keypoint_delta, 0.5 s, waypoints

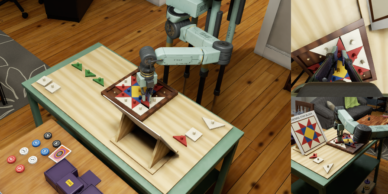R 37 1142 1197, 0 100 0, -92 0 -38, 10. Base. Camera 2038, 2 69 72, 100 -3 0

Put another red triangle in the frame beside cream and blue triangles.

R500509501491499496508499504 B500500500
